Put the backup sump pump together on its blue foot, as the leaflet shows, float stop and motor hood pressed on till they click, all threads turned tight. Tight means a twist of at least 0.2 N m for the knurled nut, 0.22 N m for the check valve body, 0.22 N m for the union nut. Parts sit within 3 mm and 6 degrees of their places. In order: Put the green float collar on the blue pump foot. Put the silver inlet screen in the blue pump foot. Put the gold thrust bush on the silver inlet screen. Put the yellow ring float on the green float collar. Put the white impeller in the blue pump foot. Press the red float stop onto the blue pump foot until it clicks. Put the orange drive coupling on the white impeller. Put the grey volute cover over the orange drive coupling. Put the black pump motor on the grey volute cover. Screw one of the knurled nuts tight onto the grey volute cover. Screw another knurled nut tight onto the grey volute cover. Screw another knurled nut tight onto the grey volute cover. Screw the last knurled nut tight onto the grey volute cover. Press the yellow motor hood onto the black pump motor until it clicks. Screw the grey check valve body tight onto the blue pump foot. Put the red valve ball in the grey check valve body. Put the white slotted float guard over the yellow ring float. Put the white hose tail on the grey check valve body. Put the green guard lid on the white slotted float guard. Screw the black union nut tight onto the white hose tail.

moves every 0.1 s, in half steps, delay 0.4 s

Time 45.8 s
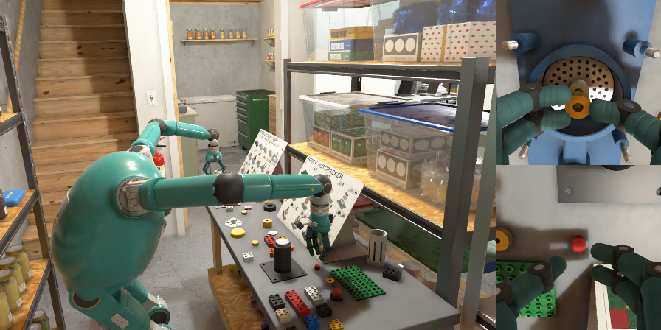C515 R554651531500600500463500593022t500480645i512519646m488519646e486582501 L451653757500600502596500530014t500517629i512486630m488486631e384578728

hold
hold
Lt500498500m500502499
Lt500499500i500501500m500501500
Lt500501500i500499500m500499500
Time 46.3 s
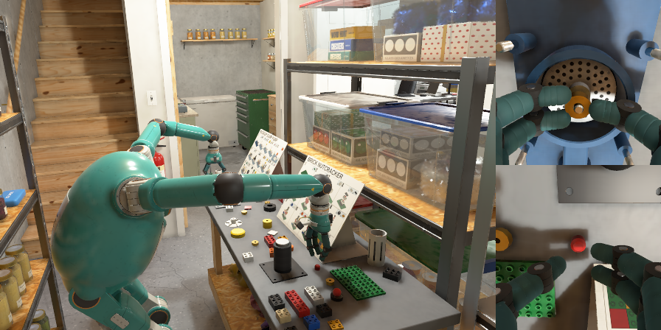C515 R554651531500600500463500593022t500480645i512519646m488519646e486582501 L451655757500600502596500530014t500517629i512486630m488486631e384578728

Lt500502500i500498500m500498500
Lt500503500i500496500m500496500
hold
Lt500501500i500497500m500496500
Li500498500
hold
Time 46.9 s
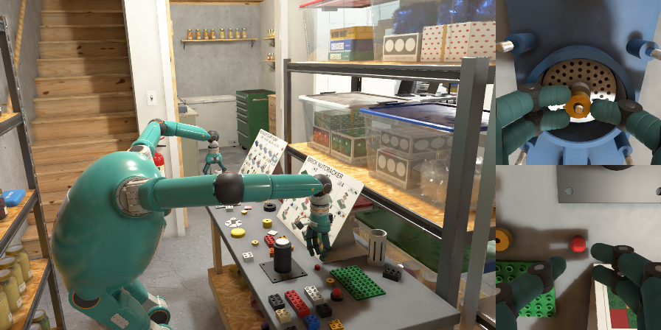C515 R554651531500600500463500593022t500480645i512519646m488519646e486582501 L451655757500600502595500530016t500519630i512486630m488486631e384578728

hold
hold
L502490500
L502478500
L500466500
L500460500
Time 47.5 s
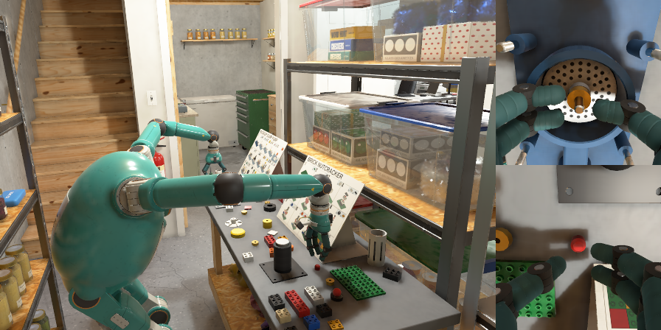C515 R554651531500600500463500593022t500480645i512519646m488519646e486582501 L451655757500600502595500530022t500521630i512481631m488481631e384578728

L500466500
L500476500
L500488500
hold
hold
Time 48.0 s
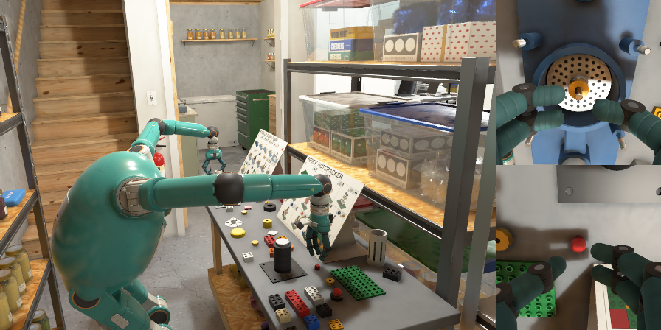C515 R554651531500600500463500593022t500480645i512519646m488519646e486582501 L451648757500600502595500530023t500521630i512481631m488481631e383577728

Li500499500
Lt500506506i500493506m500494506
Lt500522516i500477515m500477515
Lt500538517i500458516m500458516
Lt500543510i500453509m500453509
Lt500533502
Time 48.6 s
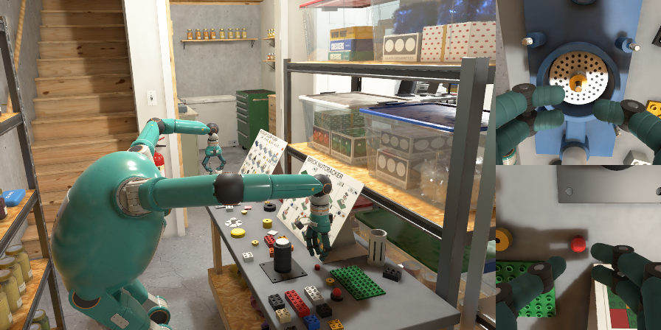C515 R554651531500600500463500593022t500480645i512519646m488519646e486582501 L451645757500600502595500530023t500521630i512481631m488481631e382577728

Lt500520497i500483498m500483498
Lt500509498i500494499
hold
L500496500t500496500i500505500m500504500
L500472500t500487500i500513500m500512500
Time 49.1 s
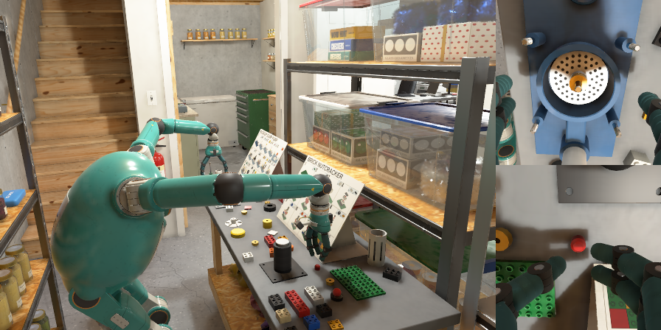C515 R554651531500600500463500593022t500480645i512519646m488519646e486582501 L451645757500600502595500530123t500569647i512429647m488429647e382577728

L503446497m500512500
L509426480t500490500i500511500m500511500
L518420461t500493500i500512500m500511500
L531444436t500495500i500512500m500511500
L541478413t500495500i500512500m500511500
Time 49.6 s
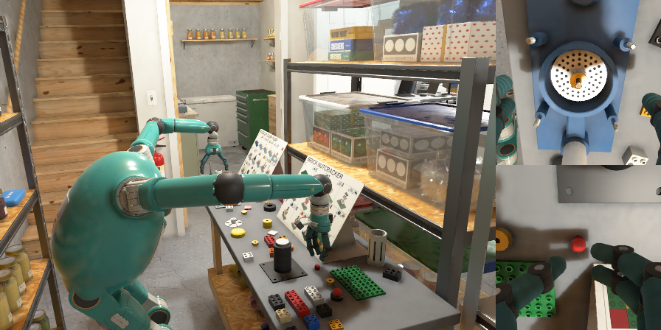C515 R554651531500600500463500593022t500480645i512519646m488519646e486582501 L451641757500600502596500530115t500566646i512435647m488435647e382577728

L543500404500500502500t500494500i500512500m500511500e529484493
L545510404t500493500i500512500m500511500e533484492
L545512404t500492500i500512500m500511500e539486491
L543514404t500491500i500512500m500512500e544484488
L543514402t500491500i500505500m500511500
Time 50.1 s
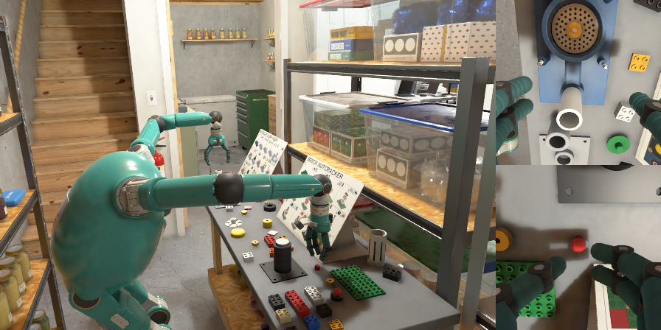C515 R554651531500600500463500593022t500480645i512519646m488519646e486582501 L459627741500600502596500530088t500556646i512452647m488451647e384574727

L545512402t500491500i500505500m500505500
L545512404t500491500i500503500m500504500
L543514404t500489500
L543514402t500498499i500504499m500504499e563484471
L545514404498500500500t500497500i500501500m500501500e567482463
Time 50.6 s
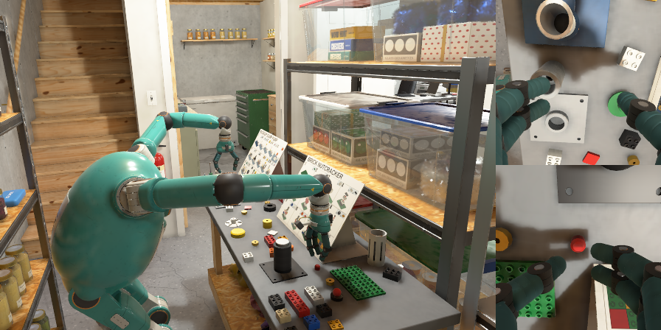C515 R554651531500600500463500593022t500480645i512519646m488519646e486582501 L471631714499600502595500530060t500544646i512466647m488467647e396569724

L545514404t500498500i500501500m500501500
L543516404t500493499i500503500m500503500
L545516404499500498500t500499500i500501500m500501500
L544518406t500499500i500499500m500499500
L545518404
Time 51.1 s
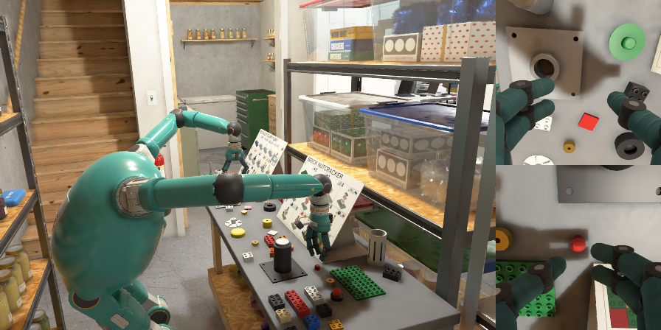C515 R554651531500600500463500593022t500480645i512519646m488519646e486582501 L483635688499600502595501530048t500535646i512470646m488470647e414566717

L543518404e566500434
L543518404
L543516404
L542518406
L545518404
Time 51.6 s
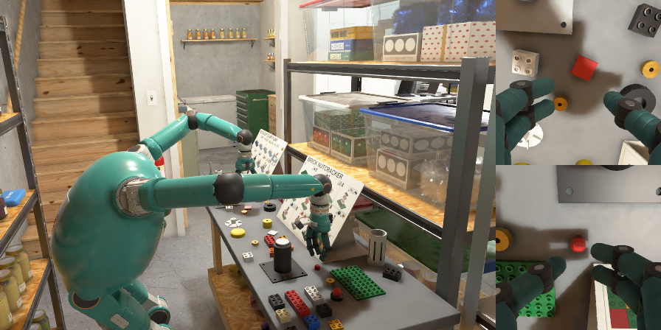C515 R554651531500600500463500593022t500480645i512519646m488519646e486582501 L495640661499600501595501530045t500532646i512470647m488470647e433566704

L545518404
L542518406
L538516417
L532514432
L522514452
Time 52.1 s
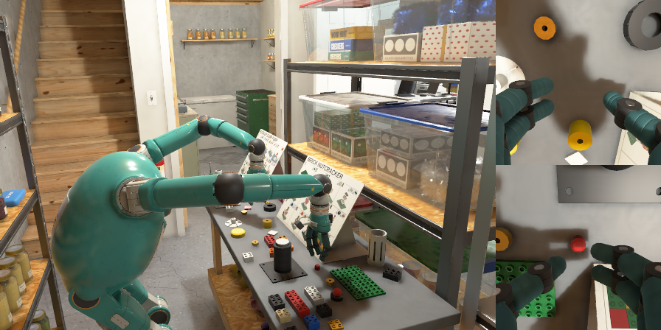C515 R554651531500600500463500593022t500480645i512519646m488519646e486582501 L508644635499600501595501530045t500532646i512470647m488470647e450569683

L514514470
L505508487
hold
hold
hold
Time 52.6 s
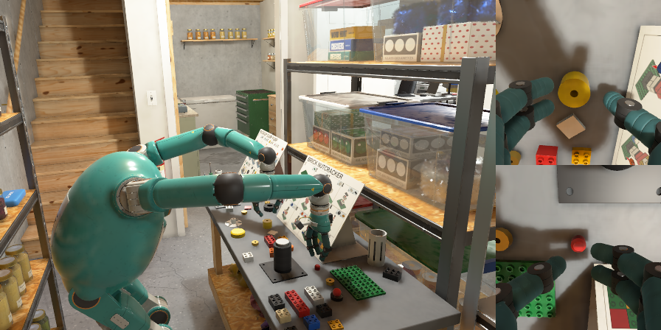C515 R554651531500600500463500593022t500480645i512519646m488519646e486582501 L516649616499600501595501530045t500532646i512470647m488470647e459577663

L499508496
L496516493499500498500e502500499
L495526495e502502500
L499530498
L498534500
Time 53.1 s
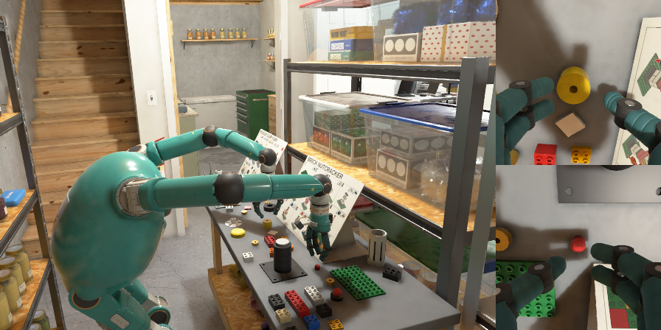C515 R554651531500600500463500593022t500480645i512519646m488519646e486582501 L517649615499600501595500530045t500532646i512470647m488470647e459578661

L500526500
L500520500
L502512500
L500506500
L500502500
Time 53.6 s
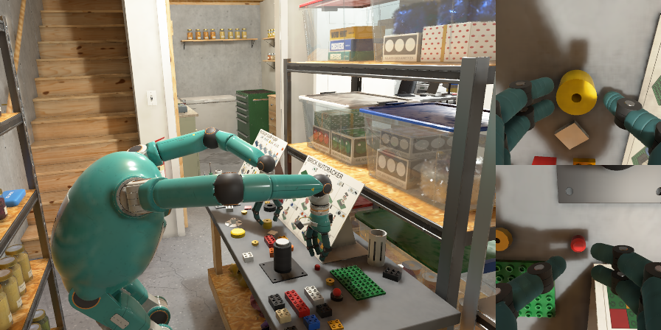C515 R554651531500600500463500593022t500480645i512519646m488519646e486582501 L516657614500600500595500530045t500532646i512470647m488470647e460580661

hold
hold
Lt500496500i500504500m500504500
Lt500495500i500505500m500505500
Lt500495500m500505500
Lt500495500i500505500m500505500
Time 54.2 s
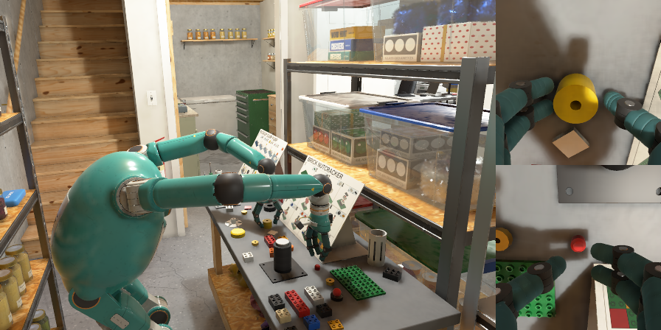C515 R554651531500600500463500593022t500480645i512519646m488519646e486582501 L516659614500600500595500530045t500532646i512470647m488470647e460581661

Lt500495500i500505500m500505500
Lt500495500i500505500m500505500
Lt500499500i500501500m500501500
Lt500495498i500503499m500503499
Lt500490497i500506498m500506498
Lt500488496i500509497m500509497
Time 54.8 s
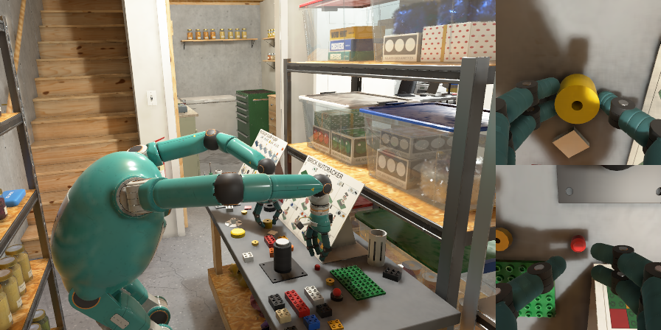C515 R554651531500600500463500593022t500480645i512519646m488519646e486582501 L516659614500600500595500530032t500525646i512476647m488476647e460581661

L500498500
L499484504i500509498
L495468511t500489497m500509498
L485458533
L474454562
L464458584
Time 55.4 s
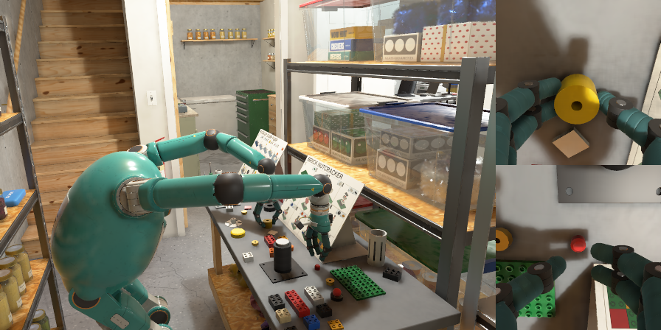C515 R554651531500600500463500593022t500480645i512519646m488519646e486582501 L516659614500600500595500530030t500524645i512477646m488477646e460581661

L459466595
L458474599
L458474599
L458472599e444476576
L458472601e441478570
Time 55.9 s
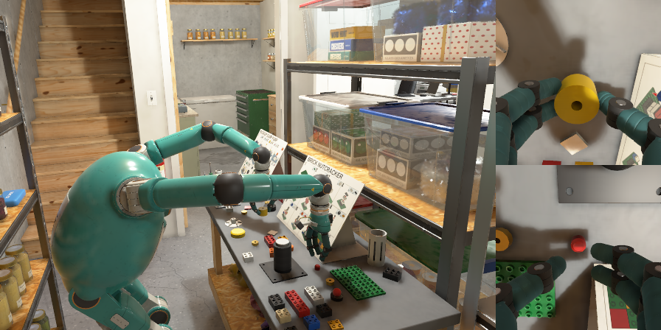C515 R554651531500600500463500593022t500480645i512519646m488519646e486582501 L511648627501600500595499530030t500524645i512477647m488477647e455573674

L458474601e433482570
L458474599500500502500
L458474601
L458472599
L458472599
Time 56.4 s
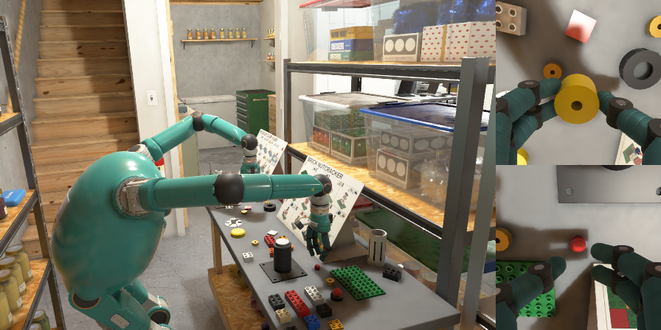C515 R554651531500600500463500593022t500480645i512519646m488519646e486582501 L499641654501600500595499530030t500524645i512477647m488477647e439566697

L458474599
L458476601
L458480601e434506533
L458482601e437506527
L458484601e440510524
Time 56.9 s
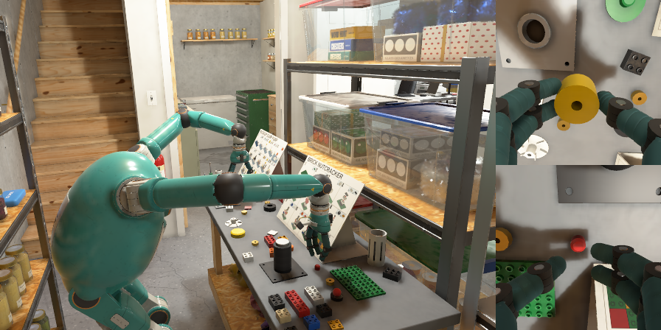C515 R554651531500600500463500593022t500480645i512519646m488519646e486582501 L487633681501600499595499530030t500524645i512477647m488477647e420565713

L456488602e443512521
L456490602
L458488601
L458490603
L458490603
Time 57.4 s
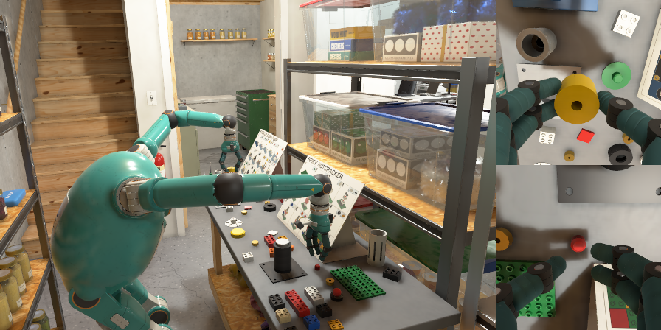C515 R554651531500600500463500593022t500480645i512519646m488519646e486582501 L476628709501600499595500530030t500524645i512477647m488477647e401567722

L458490603
L458490601
L458488601
L458488603
L457490605501500502500e511498497
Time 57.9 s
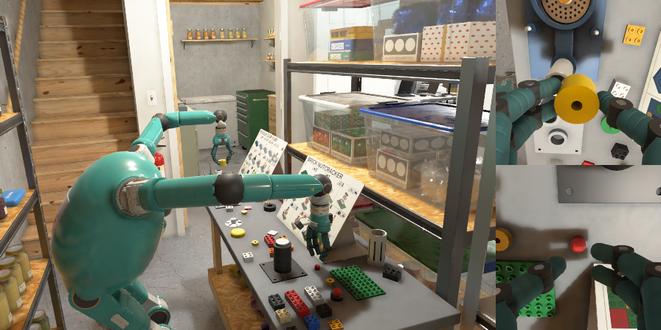C515 R554651531500600500463500593022t500480645i512519646m488519646e486582501 L463625737501600499595499530030t500524645i512477647m488477647e389572726

L456496602e524496496
L459502597
L468524578
L480544553
L491546527
